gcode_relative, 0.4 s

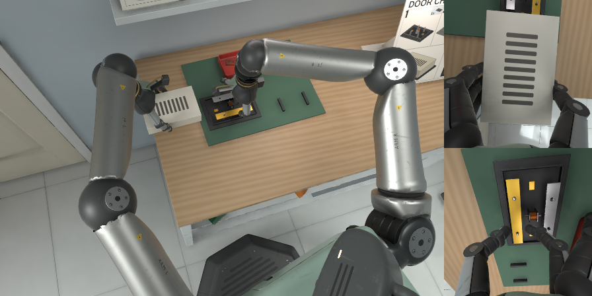R 593 -169 60, 0 1 -100, 98 -20 0, 23, tips 0 -22 145, 23 102 130, 0 19 147, -23 103 129. L 673 55 98, -10 -43 -90, -98 21 1, 99, tips 0 59 145, 23 -57 146, 0 -57 146, -23 -57 146. Base. Camera 215 187 967, 29 -24 -93, -50 -86 7

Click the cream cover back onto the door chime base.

T1 G91 G1 X-0.2 Y0.2 Z5.0 A0.0 B0.0 C0.0 S22.6
T2 G91 G1 X0.0 Y0.0 Z0.0 A0.0 B0.0 C0.0 S84.2
